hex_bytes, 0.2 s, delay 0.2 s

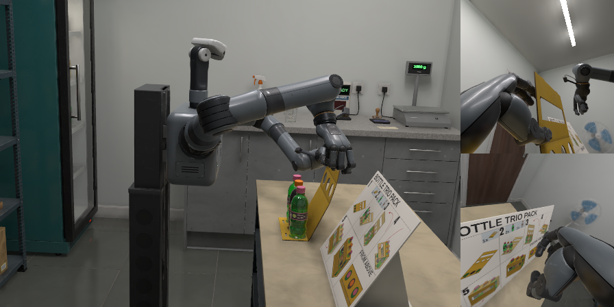R 314 383 1403, 0 100 1, 32 1 -95, 15, tips 17 25 108, 26 68 109, 6 44 75, -13 40 67. L 369 418 1764, -12 15 -98, -47 86 19, 57, tips 17 -10 123, 27 -84 125, 6 -83 125, -13 -40 66. Base. Camera 663, 1 24 97, 100 -4 0

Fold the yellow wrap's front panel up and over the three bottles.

7FF8047FD800800800D8880080080080080080080080080080080080090E84480C7F17B49C56A680080080080180E7F3800800800800800800800800800
